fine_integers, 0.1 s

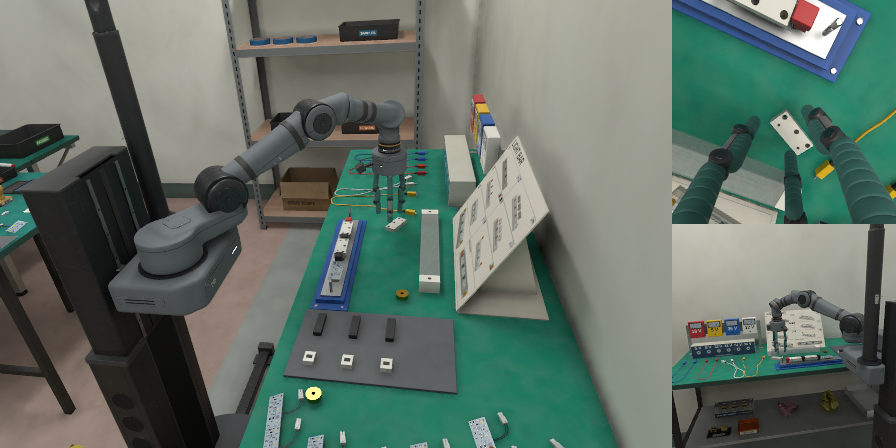R 518 450 64, 0 -2 -100, -91 41 0, 60. Base. Camera 599 -778 734, -17 85 -50, 98 16 -7
51766,45046,6420,17034,-26238,192,5988,0,0,0

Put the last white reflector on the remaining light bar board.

54136,46560,4290,15978,-27029,85,5991,0,3,0
